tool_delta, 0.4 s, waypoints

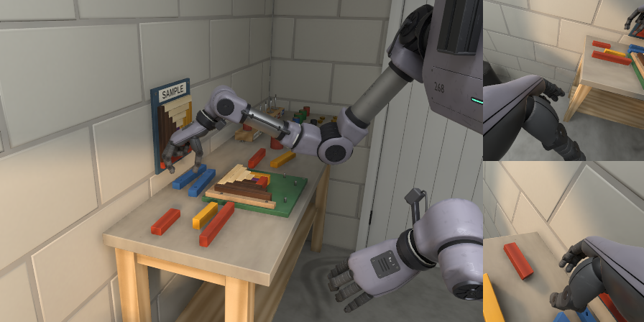R -154 424 1039, -4 100 -2, -99 -5 -11, 47, tips 15 15 124, 23 78 125, 5 78 125, -11 40 66, -27 38 59. L 239 457 623, 15 75 64, 95 -28 12, 96, tips 15 12 123, 26 -105 124, 5 -106 125, -16 -106 122, -40 -102 103. Base. Camera 1387, 1 36 93, 100 -2 0

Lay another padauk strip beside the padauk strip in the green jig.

R587541536522501545501t500500500i500499500m500500500r500500500l500500500 L500500499500500500500 B500500500
